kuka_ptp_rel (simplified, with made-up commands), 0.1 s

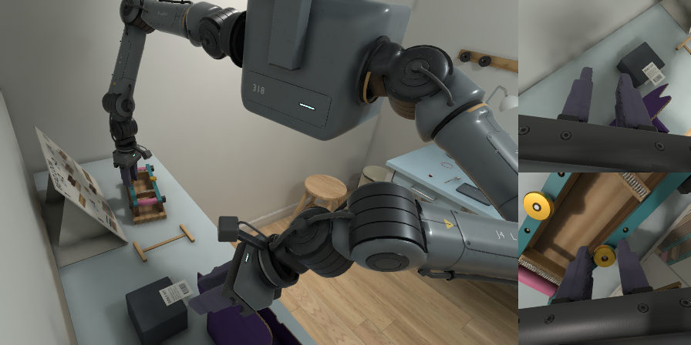R joints -16 95 -50 104 -24 -8 160, 175 -555 91, 0 0 -100, 89 46 0, 32. L joints 35 62 -41 126 -56 -11 -106, 446 150 349, 35 -61 -71, -86 -50 0, 30. Torso joints 722. Base. Camera 664 385 765, -69 -51 -52, -64 76 10

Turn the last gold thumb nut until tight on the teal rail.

R: PTP_REL {A1 -0.45, A2 0.03, A3 0.42, A4 0.00, A5 0.00, A6 -0.02, A7 -11.99}
